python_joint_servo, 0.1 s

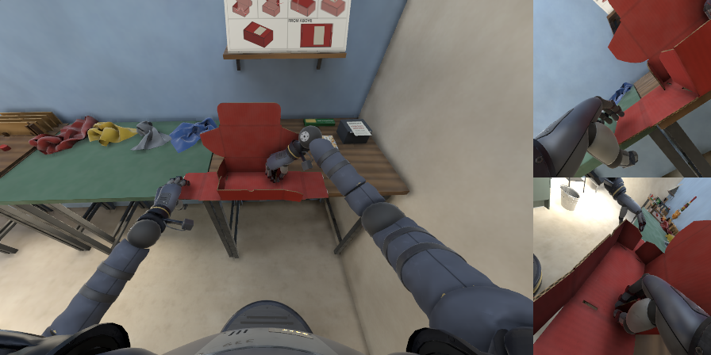R joints 52 12 -42 66 70 -82 -58, 591 -31 886, 2 -1 -100, 1 100 -1, 0, tips 16 38 123, 20 53 124, 5 50 124, -12 49 121, -25 51 109. L joints -13 37 -5 119 -6 -33 43, 516 311 881, 58 1 -82, -82 -2 -58, 68, tips 15 -5 125, 21 -88 125, 4 -88 125, -13 -88 122, -27 -87 110. Torso joints 716. Base. Head 1 49. Camera 124 1 1425, 66 1 -75, 1 -100 0
right.servo_j([0.911, 0.211, -0.724, 1.148, 1.220, -1.431, -1.004])
right.gripper.move(0.000)
right.move_thumb(0.016, 0.038, 0.123)
right.move_index(0.020, 0.053, 0.124)
right.move_middle(0.005, 0.050, 0.124)
right.move_ring(-0.012, 0.049, 0.121)
right.move_little(-0.025, 0.051, 0.109)
left.servo_j([-0.235, 0.645, -0.089, 2.079, -0.104, -0.584, 0.744])
left.gripper.move(0.068)
left.move_thumb(0.015, -0.005, 0.125)
left.move_index(0.021, -0.088, 0.125)
left.move_middle(0.004, -0.088, 0.125)
left.move_ring(-0.013, -0.088, 0.122)
left.move_little(-0.027, -0.087, 0.110)
torso.move(0.716)
base.move(0.000, 0.000, 0.000)
head.move(0.012, 0.850)

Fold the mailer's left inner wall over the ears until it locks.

right.servo_j([0.905, 0.200, -0.728, 1.107, 1.221, -1.419, -1.028])
right.move_thumb(0.016, 0.048, 0.120)
right.move_index(0.020, 0.049, 0.123)
right.move_middle(0.005, 0.049, 0.124)
right.move_little(-0.027, 0.051, 0.109)
left.servo_j([-0.179, 0.630, -0.117, 2.014, -0.103, -0.568, 0.735])
left.gripper.move(0.067)
left.move_little(-0.027, -0.091, 0.108)
head.move(0.009, 0.850)
